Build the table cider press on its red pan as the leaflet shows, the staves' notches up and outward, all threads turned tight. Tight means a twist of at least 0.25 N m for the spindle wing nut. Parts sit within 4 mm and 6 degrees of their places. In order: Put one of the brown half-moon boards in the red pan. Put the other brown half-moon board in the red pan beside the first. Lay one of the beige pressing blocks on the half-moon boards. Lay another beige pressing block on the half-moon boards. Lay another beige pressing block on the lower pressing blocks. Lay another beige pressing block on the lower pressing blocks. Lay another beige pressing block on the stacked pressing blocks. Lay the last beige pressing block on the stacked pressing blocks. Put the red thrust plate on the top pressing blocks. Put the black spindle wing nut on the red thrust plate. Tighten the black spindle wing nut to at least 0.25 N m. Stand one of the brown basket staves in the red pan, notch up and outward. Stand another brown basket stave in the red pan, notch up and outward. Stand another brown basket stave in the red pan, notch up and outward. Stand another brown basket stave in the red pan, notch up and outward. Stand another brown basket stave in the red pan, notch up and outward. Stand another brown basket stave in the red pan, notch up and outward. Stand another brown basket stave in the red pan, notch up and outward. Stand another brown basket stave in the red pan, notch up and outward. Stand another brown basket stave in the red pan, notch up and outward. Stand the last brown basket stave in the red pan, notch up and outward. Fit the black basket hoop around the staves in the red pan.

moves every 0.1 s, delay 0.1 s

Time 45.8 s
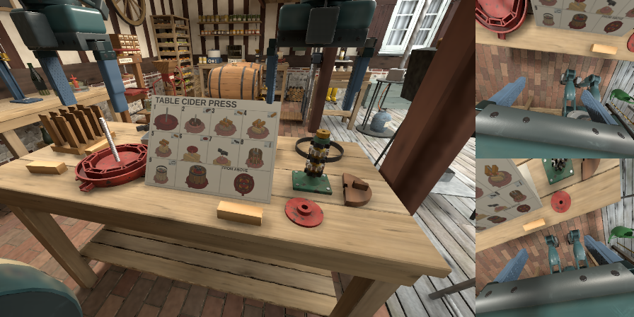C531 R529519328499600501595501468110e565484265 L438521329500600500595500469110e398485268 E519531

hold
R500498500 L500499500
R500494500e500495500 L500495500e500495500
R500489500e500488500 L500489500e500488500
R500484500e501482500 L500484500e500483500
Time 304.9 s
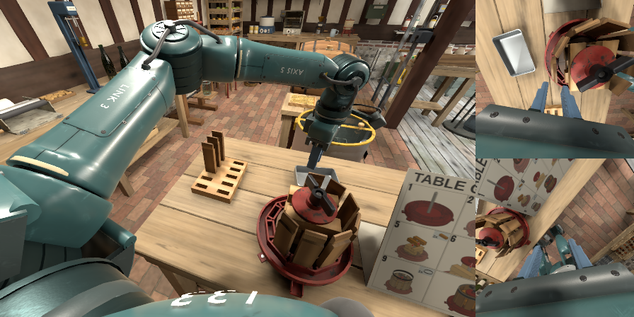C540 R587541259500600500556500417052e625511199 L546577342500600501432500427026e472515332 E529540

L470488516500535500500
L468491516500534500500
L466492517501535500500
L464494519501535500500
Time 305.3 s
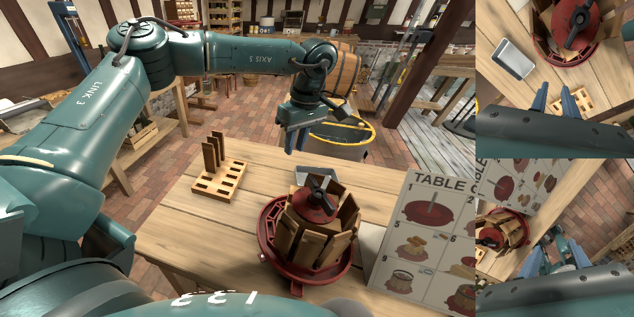C540 R587541259500600500556500417052e626511199 L532573349500600501404501470026e458515334 E529540

L463496519500535500500
L462498520500535500500
L461498520500535500500
L462499520500535500500e468504497
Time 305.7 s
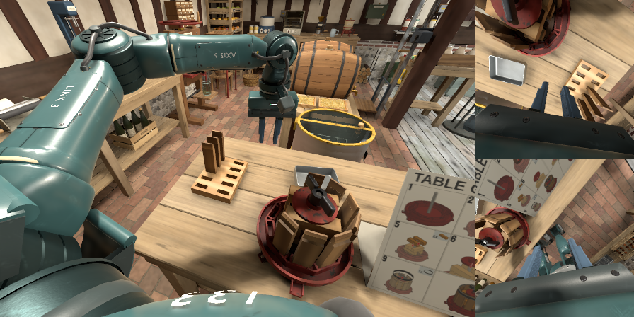C540 R587541259500600500556500417052e626511199 L516571358501600501402501521026e444518335 E529540

L462501520501535500500
L462502519501535500500
L461503519500535501500
L462504520500535501500
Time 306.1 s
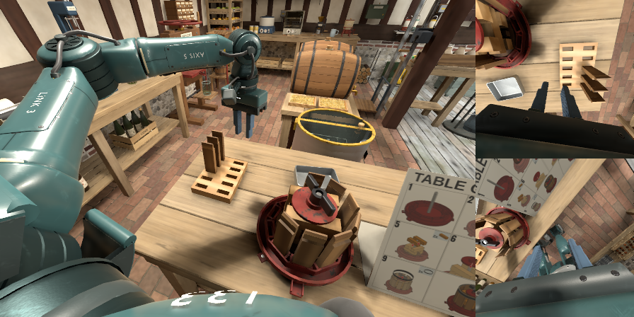C540 R587541259500600500556500417052e626511199 L500572366501600500426501567026e431521333 E529540

L464506519501535500500
L466508518501535500500
L467509517500535500500
L469510516500535500500
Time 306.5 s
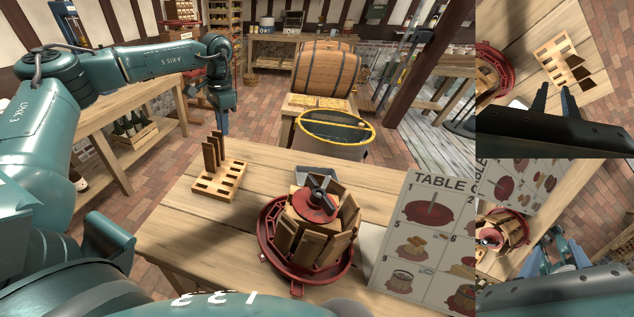C540 R587541259500600500556500417052e626511199 L484575373501600500468500595026e422525331 E529540

L471513515501535500500e486505495
L476515512501534501500
L482516509501532501500
L490515506500525500500
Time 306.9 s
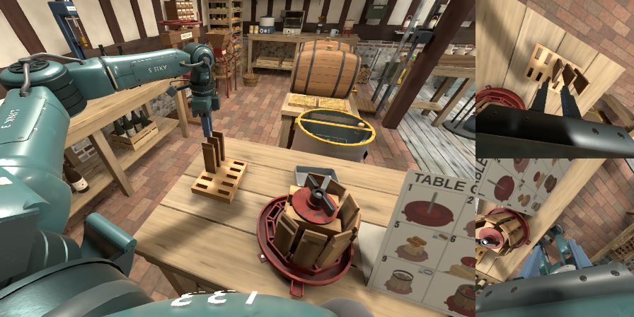C540 R587541259500600500556500417052e626511199 L474581379500600500518500598026e417528329 E529540

L495512503500517500500
L499506501500509500500
L500502500
hold
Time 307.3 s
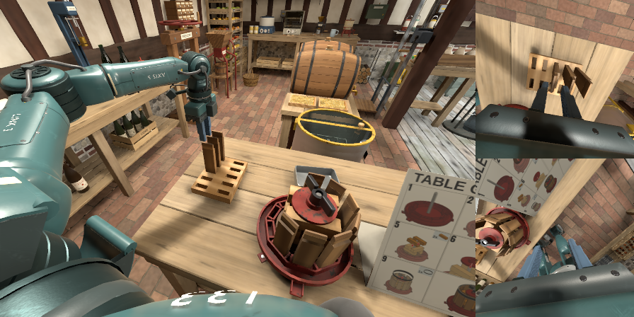C540 R587541259500600500556500417052e626511199 L473585380500600500533500594026e417530329 E529540

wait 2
L501512499
L502523498501500501500
L502525499
L501520500
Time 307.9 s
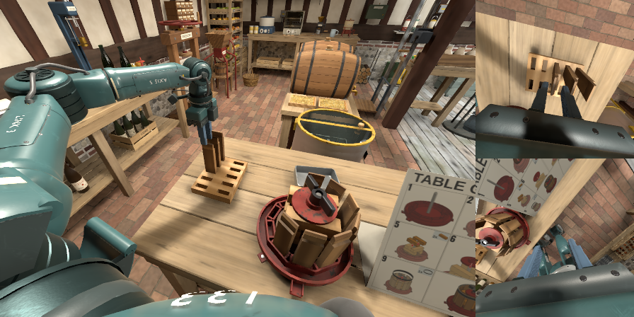C540 R587541259500600500556500417052e626511199 L473591379499600500533500594026e417532329 E529540

L500512500
hold
hold
L500499500500500500474
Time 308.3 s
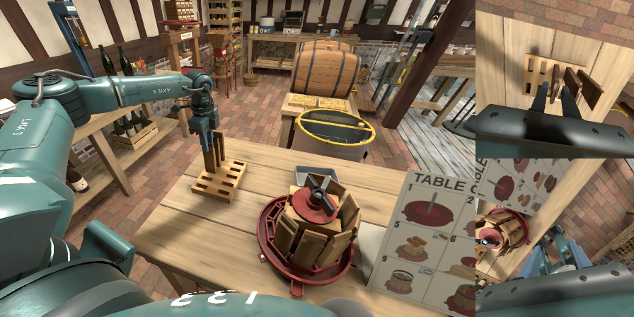C540 R587541259500600500556500417052e626511199 L473595379499600500533500594026e417533329 E529540

hold
L500500500
hold
hold
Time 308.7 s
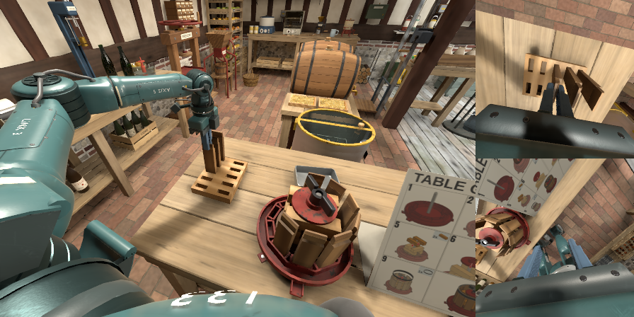C540 R587541259500600500556500417052e626511199 L473595379499600500533500594007e417533329 E529540

hold
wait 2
L500490500
L500480499500499500500
L502470497500493500500
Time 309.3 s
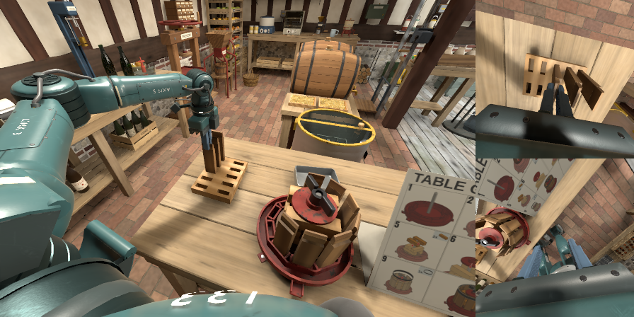C540 R587541259500600500556500417052e626511199 L473592379499600501533500594007e417532329 E529540

L505467493500486500500
L513466483500477500500e502485499
L521470472499470500500e502483498
L527476464499467500500e505487500
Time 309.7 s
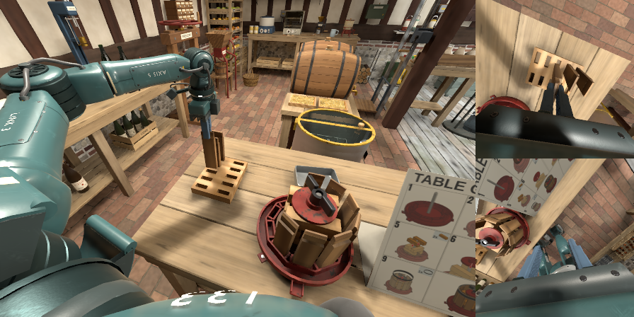C540 R587541259500600500556500417052e626511199 L477579374499600501508499600007e417526328 E529540

L530482460499467500500e506490501
L531488458499468500500
L533491457499468500500
L533495457500468500500
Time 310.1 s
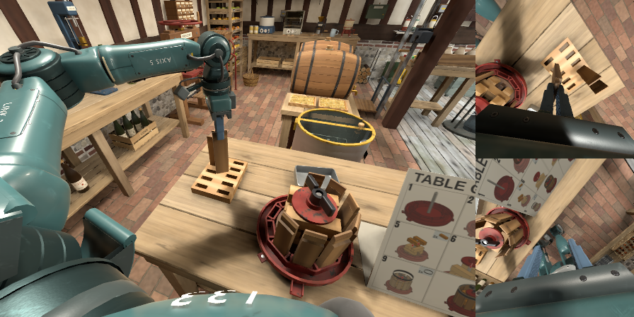C540 R587541259500600500556500417052e626511199 L490572357499600500461500592007e421522330 E529540

L533497457500468500500
L532499457499469499500e521487504
L533502457499468499500
L532506458499467500500
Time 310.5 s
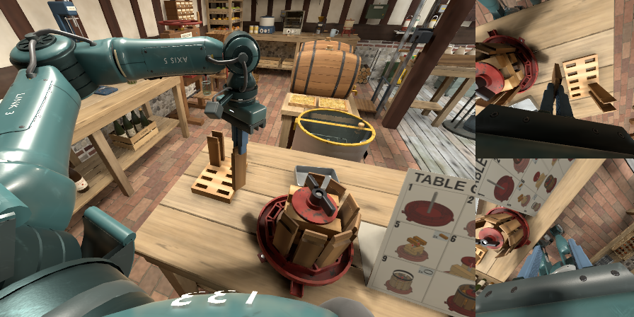C540 R587541259500600500556500417052e626511199 L504570338500600500424500565007e431517332 E529540

L531510459500466500500
L527515464500466500500
L522518471499468500500
L514518482499475500500
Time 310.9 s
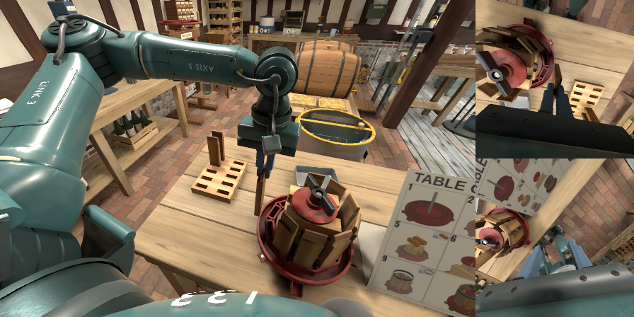C540 R587541259500600500556500417052e625511200 L517576322500600500402500522007e444514334 E529540

L507515492500483500500
L502508497
L500503499500497500500
hold
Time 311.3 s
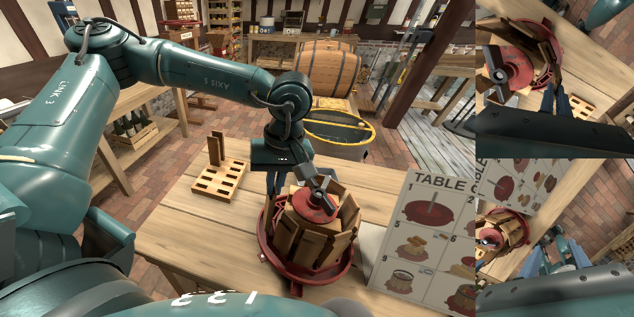C540 R587541259500600500556500417052e626511199 L520581318500600500400500501007e447515334 E529540

hold
hold
L507503499
L513506498500499501500
